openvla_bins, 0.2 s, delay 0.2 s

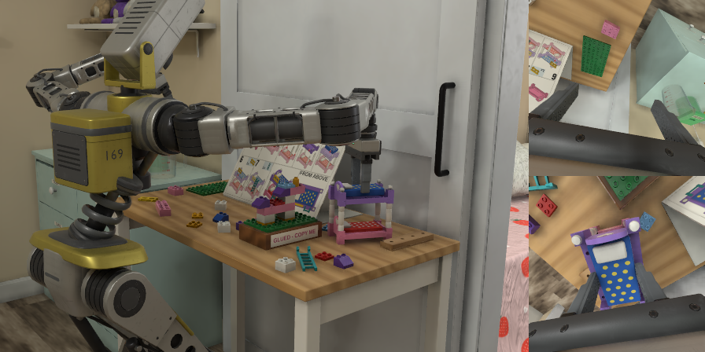R 237 23 1590, -1 98 21, -23 -21 95, 54. L -321 -205 2016, 29 81 51, -74 -15 66, 110. Base. Camera 498, 1 -98 -21

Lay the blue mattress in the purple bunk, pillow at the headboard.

128 130 128 128 128 128 102 128 128 128 128 128 128 255 128 128 128
